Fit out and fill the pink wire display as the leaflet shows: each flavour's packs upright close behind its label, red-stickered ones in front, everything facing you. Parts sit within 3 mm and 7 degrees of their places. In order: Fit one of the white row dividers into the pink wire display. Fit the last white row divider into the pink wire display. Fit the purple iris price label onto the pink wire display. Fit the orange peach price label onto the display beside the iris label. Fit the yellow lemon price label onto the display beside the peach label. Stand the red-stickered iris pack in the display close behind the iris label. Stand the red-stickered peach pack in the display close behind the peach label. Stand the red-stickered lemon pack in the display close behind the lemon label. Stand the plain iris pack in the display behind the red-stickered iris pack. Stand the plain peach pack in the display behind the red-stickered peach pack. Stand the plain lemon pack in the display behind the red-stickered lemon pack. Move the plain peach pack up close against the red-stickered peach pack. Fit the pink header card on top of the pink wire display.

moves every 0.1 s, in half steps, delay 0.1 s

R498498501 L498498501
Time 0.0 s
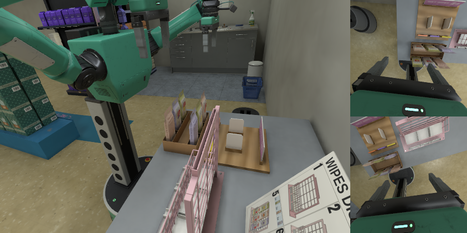C531 R483526389499600500456500410110e401486346 L536545471500600499455499411110e544504563

B495499498
B482497494
R493498503 B466494489
B456491485
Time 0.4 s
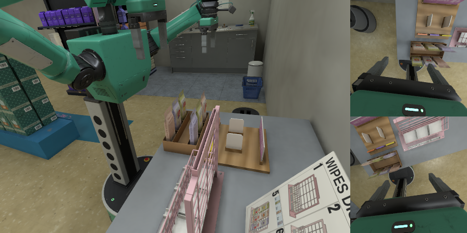C531 R481527388498600501455500411110e397486346 L534545470499600500455499411110e541504563

B453491484
B459492486
L508504499 B473495491
hold
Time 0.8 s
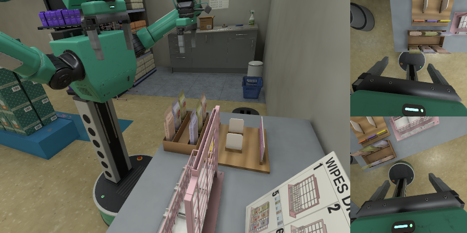C531 R453526392500600500451500413110e373486353 L510543471500600499450499413110e526504563

hold
hold
hold
hold
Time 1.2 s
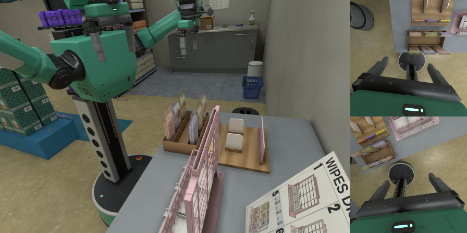C531 R456527391498600501451500413110e370486353 L513545471499600500450499413110e524504562

hold
hold
R504500500
hold
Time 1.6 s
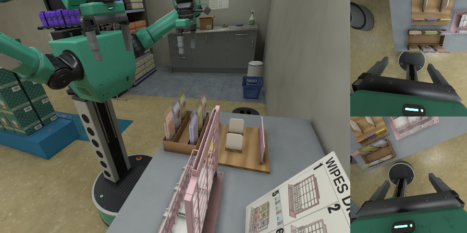C531 R453526392499600501451500413110e369486353 L511544471500600499450499413110e524504563

hold
R504506505500500500495 L504498514
R518518506499500498482 L514498527
R543536510 L531498548
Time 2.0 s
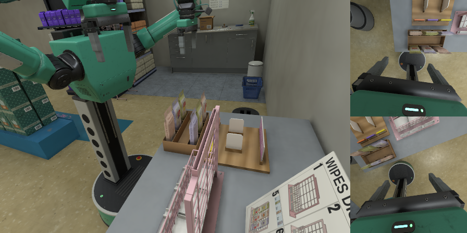C531 R455527392499600501451500413110e370486354 L512544473500600499450499413110e524505564

R566550513499498498465 L545498565
R581558515496496495500e574496510 L556500580e487526571
R587562515495496493460e577498513 L560500590e481528578
R589562514496494491460e582504513 L559498592e480530574
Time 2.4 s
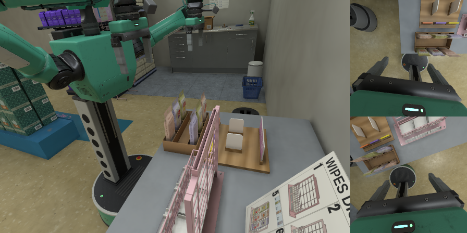C531 R470539394501600499452500412098e382486354 L523545487499600499450499413110e522510576

R588562512496494491460e584510514 L559498588e478532566
R591562509496494491473e586512518 L556498580e480528554
R593562510496494491478 L550498572
R593558510496494491500 L535498552
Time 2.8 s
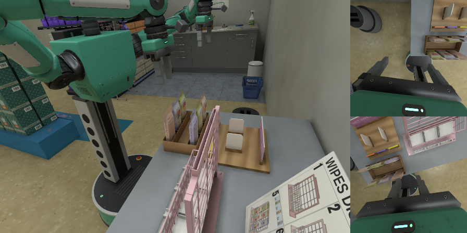C531 R490553397507600497456500410032e399487357 L536545505500600499450499413110e517516591

R593558508496496491500 L520498531
R592558506496496491500e583528525 L506498513
R593558504495494489500e581530531
R593556504495494489500e579536531
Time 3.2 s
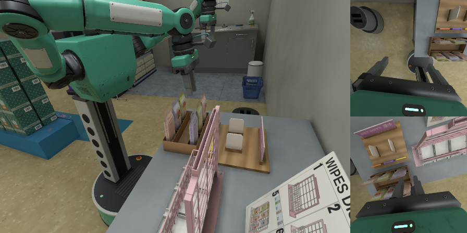C531 R510566399512599494459500409027e417492362 L540545511500600499450499413110e515519597

R593560504496494491500e579546531 L497496499
R593562504496494491500e577550532 L497496499
R590564501496494491500e571554533
R584568499496494491500
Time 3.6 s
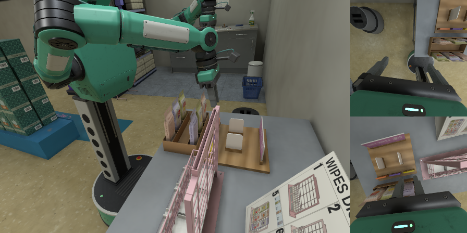C531 R531580400518598492463500407027e434501369 L540545511500600499450499413110e515519596

R575574498498496490500
R558578499499498492500
R540578496498498494500
R520560496
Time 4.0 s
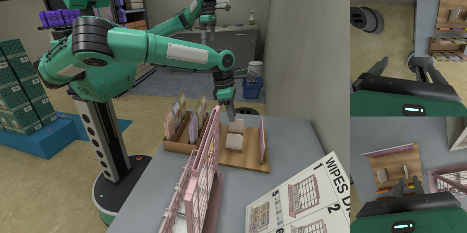C531 R546596400523597492465500406027e446514375 L540545511500600499450499413110e515519596

R506538498
R497514499
hold
hold
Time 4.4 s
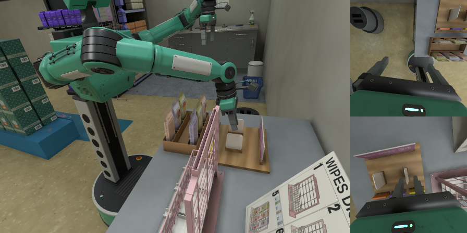C531 R547604400524597491466500406027e449520376 L540545511500600499450499413110e515519596

hold
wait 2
R495496498 L495496498
L493496499
R495496498 L493496499
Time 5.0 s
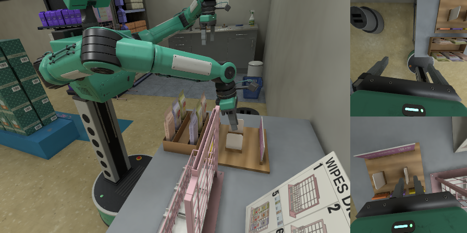C531 R547604400524597491466500406027e449520376 L540545511500600499451499413110e515519596

hold
hold
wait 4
R496506502
R500518504
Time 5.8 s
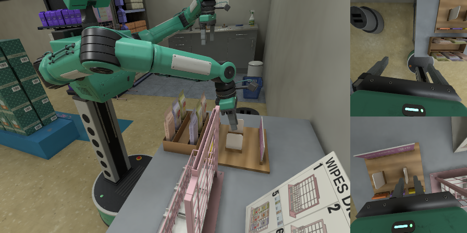C531 R547603400524597491466500406027e449519376 L540544511500600499450499413110e515519596

R502534510502498499500e516520513
R505546511
R503554512
R501556508500500500500
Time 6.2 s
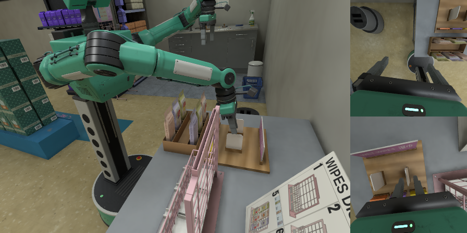C531 R548609401524597492466501406027e451522377 L540544511500600499450499413110e515519596

R499540503
R496526502
hold
hold
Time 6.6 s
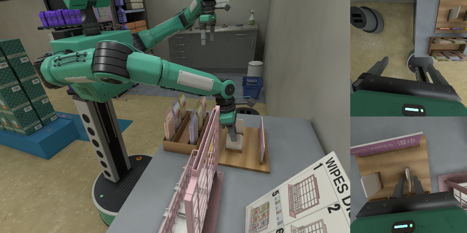C531 R549620403524597492466501406027e453528378 L540544511500600499450499413110e515519596

R497498499
R497498499500500500473
hold
hold
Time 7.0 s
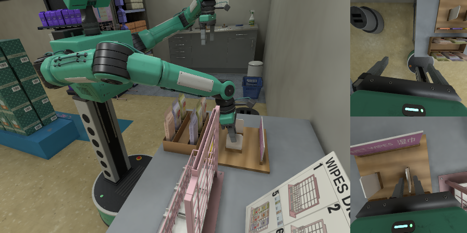C531 R548620403524597492466501406024e454528378 L540544511500600499450499413110e515519596

hold
hold
hold
R497486499
R496470500
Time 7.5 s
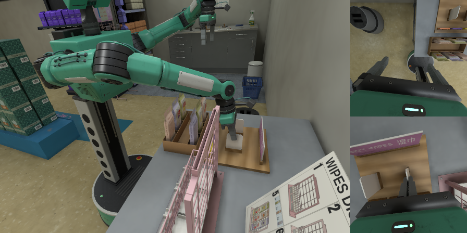C531 R548620403524597492466500406002e454528379 L540544511500600499450499413110e515519596

R494454501
R488446498
R467442494
R443442490
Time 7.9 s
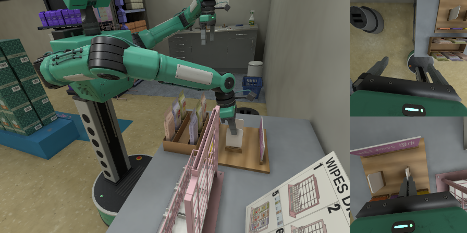C531 R548612403524597492467501406002e452524377 L540544511500600499450499413110e515519596

R423440483e445442458
R414438472e432442453
R413440459e423452448
R415446449e421464449
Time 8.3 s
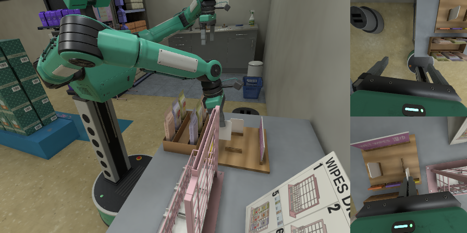C531 R533599399525597492467500406002e439511368 L540544511500600499450499413110e515519596

R419450437e417470449
R424456428e418482450
R430462417e416492451
R437470409e420500456
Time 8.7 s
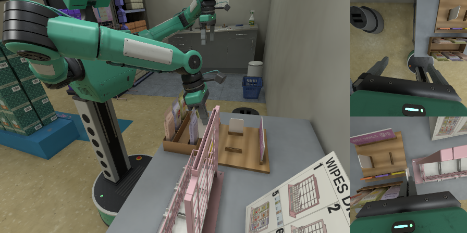C531 R517589386525597492467500406002e421504357 L540544511500600499450499413110e515519596

R445476406e426522454
R449480402e428538453
R457490399e439536463
R461494395e447526473
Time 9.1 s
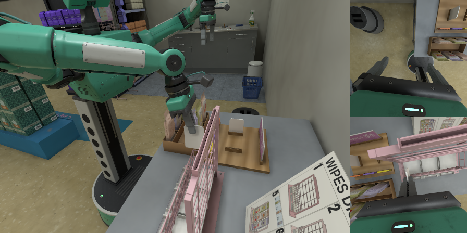C531 R505583366524597492467501406002e403507347 L540544511500600499451499413110e515519596

R468502394e458524479
R473508396e469526483
R480514408e480534485
R487516423e489542485
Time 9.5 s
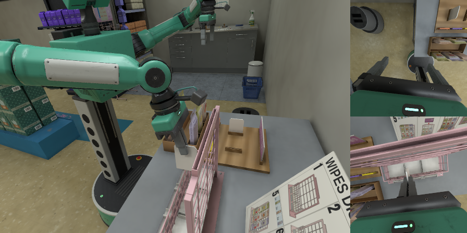C531 R498584344525597492467501406002e392513342 L540544511500600499450499413110e515519596

R492518451497502499500e495534489
R495516478
R496508495
hold
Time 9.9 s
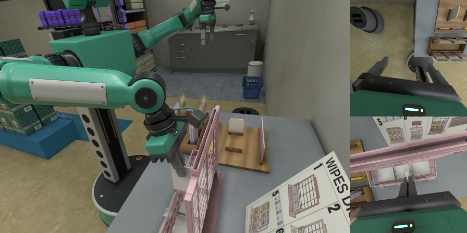C531 R497588332525597491466500406002e390519339 L540544511500600500450500413110e515519596

R499498503
hold
hold
hold
R499498503
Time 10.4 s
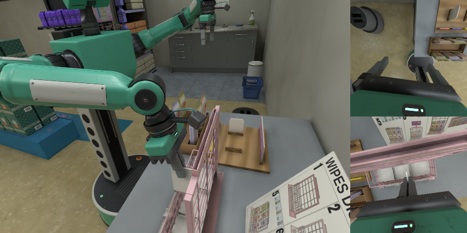C531 R497588332525596491466500406002e390519339 L540544511500600500450500413110e515519596

R500498504
hold
hold
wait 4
R500506496
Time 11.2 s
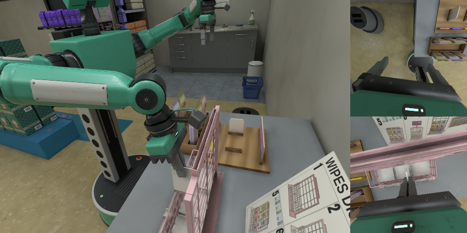C531 R497588332525596491466500406002e390519339 L540544511500600500450500413110e515519596

R503514488502498499500
R506528482501498497500
R507542480
R503558488
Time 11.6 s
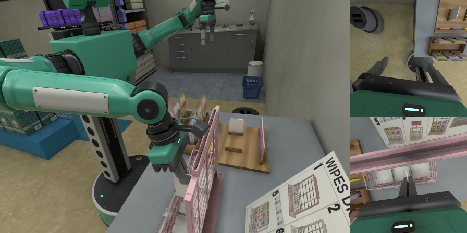C531 R498591330526596492467501406002e391521339 L540544511500600499450500413110e515519596

R501566497
R497558503
R496544502
R496532502e512508502
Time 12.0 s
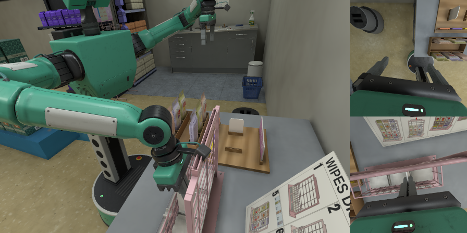C531 R499606328526596492467501406002e393527338 L540544511500600500450500413110e515519596

R498524501
R499518503 L498498501
R499518503
R500522500
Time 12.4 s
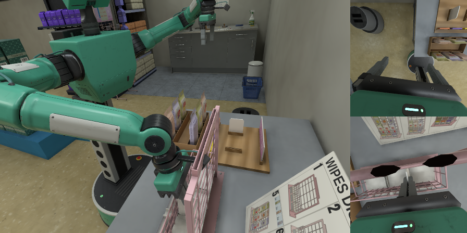C531 R498611329526596492467501406002e394528338 L539544511500600499450499413110e515519596

R500518500
hold
R498504501
hold
hold
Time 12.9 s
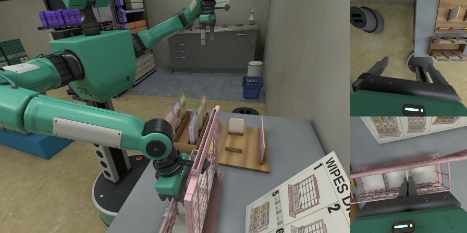C531 R498613329526596492467501406002e395530338 L540544511500600500450500413110e515519596

R498498501500500500500
hold
hold
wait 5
R498498501500500500515
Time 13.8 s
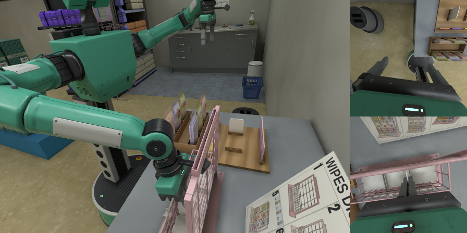C531 R499613329525596492467501406002e395530338 L540544511500600500450500413110e515519596

hold
hold
hold
R498496501
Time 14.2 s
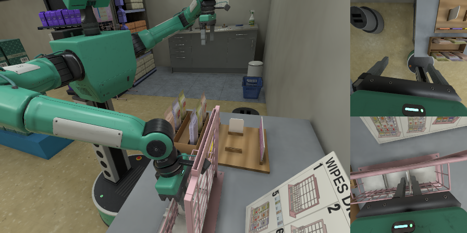C531 R499613328525596492467501406017e395530338 L540544511500600500450500413110e515519596

R498488501501500497500
R498476501
R499464503
R500456511
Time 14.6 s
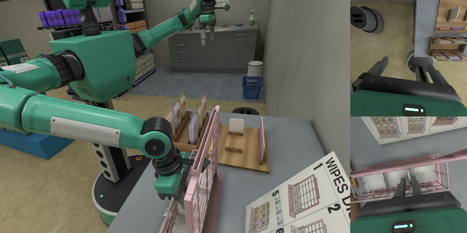C531 R499611328526596492467501406017e394529338 L540544511500600500450500413110e515519596

R506456528
R511464550
R520468576
R528470595e542472517
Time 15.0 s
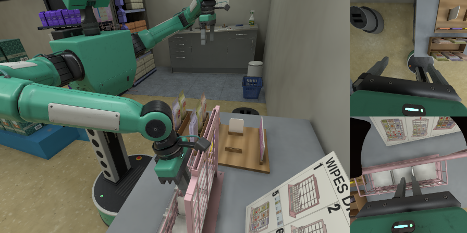C531 R500603334526596492467502406017e394525339 L540544511500600500451500413110e515519596

R531478602e551470522
R534484605
R536494604
R540498603501500502503
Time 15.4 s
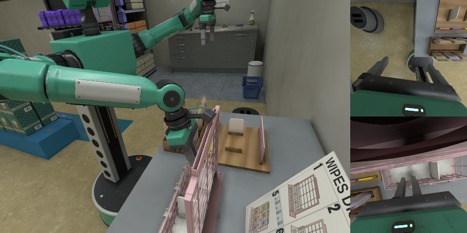C531 R506598355526596492467501406017e403520343 L540544511500600500451500413110e515519596

R541504600e577490537
R544506598500500500504e578494540
R548510597e580500544
R552512595e582504550
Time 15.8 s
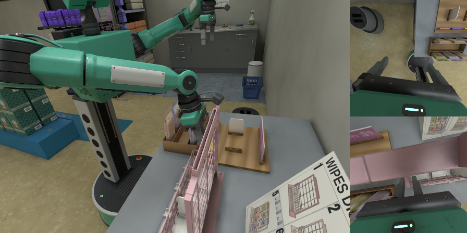C531 R516599377525597492466501406021e418517350 L540544511500600500450500413110e515519596

R555514592e582508554
R556512589501500502504e580512559
R559512588e580518564
R563512586e577524567
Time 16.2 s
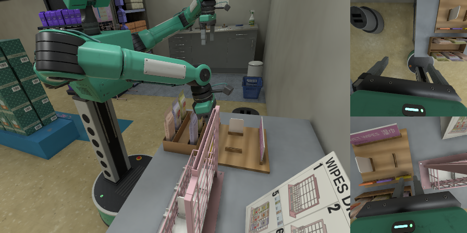C531 R528602397524597492466500406025e435518361 L540544511500600500450500413110e515519596

R564512583e572524571
R568512582e571526579
R571508579
R571508574
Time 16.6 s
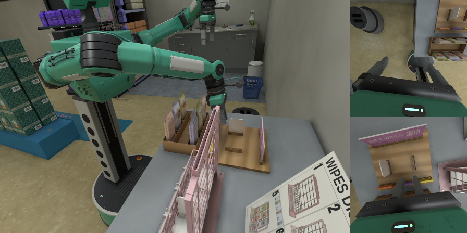C531 R542605415523597492466500406025e451522377 L540544511500600499450499413110e515519596

R564506562
R552506550
R530510530
R513510514
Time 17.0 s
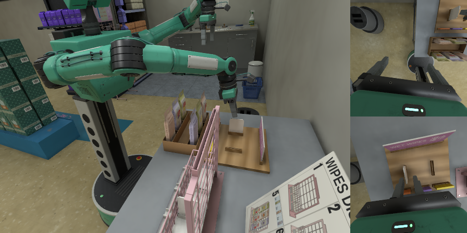C531 R555607428523597492466501406025e462529393 L540544511500600499450499413110e515519596

R503506501
hold
R497498497500500500500
hold
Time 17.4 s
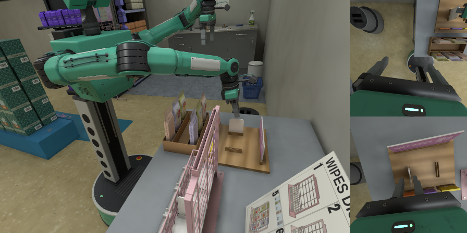C531 R559609431524597492466501406025e464531396 L540544511500600499450500413110e515519596

hold
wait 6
R497498497
hold
hold
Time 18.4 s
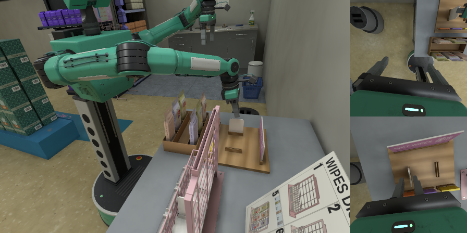C531 R559609431523597492466501406025e463531396 L540544511500600499450499413110e515519596

hold
R497506499
R497518499
R497534497
R497544497
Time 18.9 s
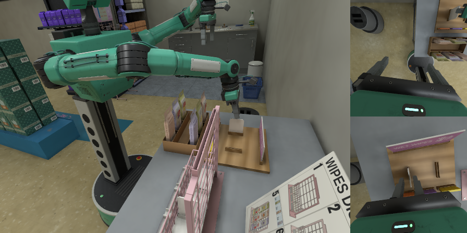C531 R559611431523597492466501406025e464532396 L540544511500600499450499413110e515519596

R496540500
R496526500
R497512499
hold
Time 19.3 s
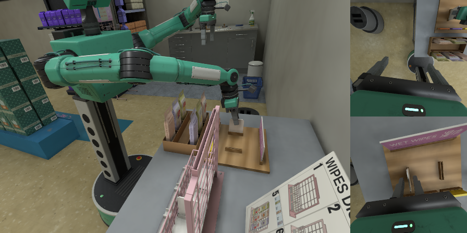C531 R559620431523597492466501406025e464537396 L540544511500600499450499413110e515519596

hold
R496496500502500499475
hold
hold
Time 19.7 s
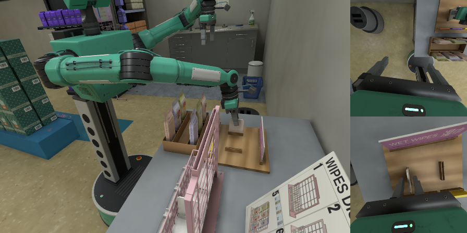C531 R559620431523597493466501406024e464538396 L540544511500600499450499413110e515519596

R497498499
hold
hold
R497484499
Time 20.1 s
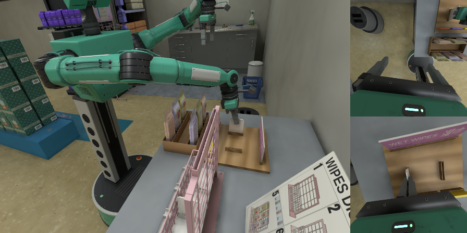C531 R559620431524597493466502406002e464538396 L540544511500600499450499413110e515519596

R497470499
R495458498
R491454495
R476454480
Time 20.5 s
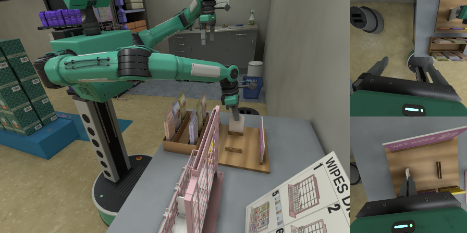C531 R558615431523597493466501406002e464535395 L540544511500600499450499413110e515519596

R460458463e472462455
R442458442e457454436
R428454433500500500500
R422454429
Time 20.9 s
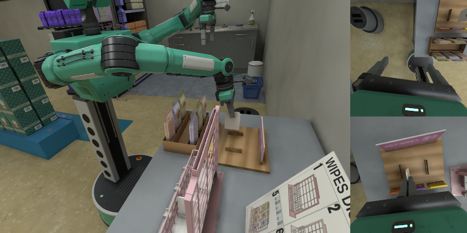C531 R551606423524597493466501406002e457526385 L540544511500600499450499413110e515519596

R421458427
R422460425
R423462422
R426464419e424476439
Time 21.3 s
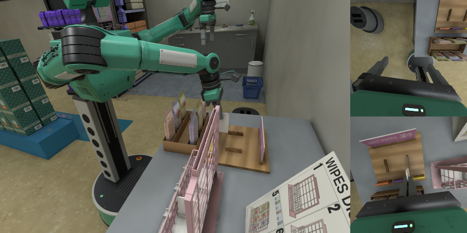C531 R533596405524597493466501406002e442517368 L540544511500600499451499413110e515519596

R428466418e422478444
R431468414500500500500e418486446
R435470410e420496450
R442476405e424504454
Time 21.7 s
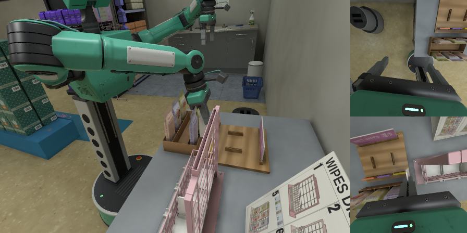C531 R519589387525597493467501406002e424512355 L540544511500600499450499413110e515519596

R447478401e426506460
R452484399e433510466
R460490397e442514472
R472496405
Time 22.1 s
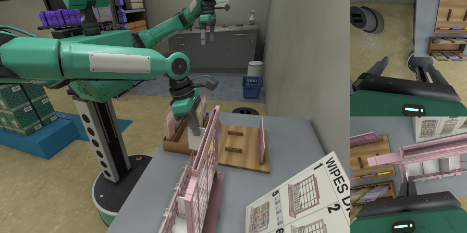C531 R508585366525597493467502406002e407513346 L540544511500600499450499413110e515519596

R482502423
R489510450
R495512478
R498508494
